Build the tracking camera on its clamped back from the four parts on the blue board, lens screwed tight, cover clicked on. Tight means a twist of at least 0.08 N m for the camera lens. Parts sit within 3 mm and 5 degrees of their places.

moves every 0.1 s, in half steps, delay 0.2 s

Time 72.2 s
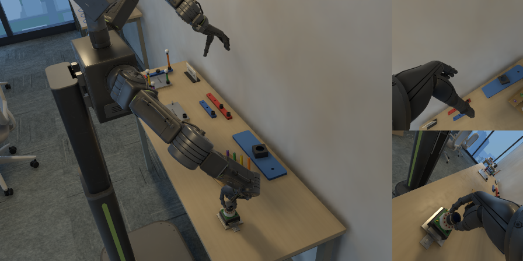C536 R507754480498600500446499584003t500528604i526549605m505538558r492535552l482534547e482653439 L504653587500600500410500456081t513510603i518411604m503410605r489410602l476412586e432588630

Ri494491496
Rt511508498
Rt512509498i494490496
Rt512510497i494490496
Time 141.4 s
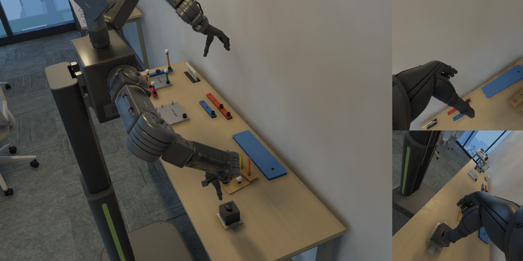C536 R495727474500600500461500592075t512496605i518583605m503583605r490583602l477580590e461633426 L504653587500600500410500456081t513510603i518411604m503410605r489410602l476412586e432588630

done
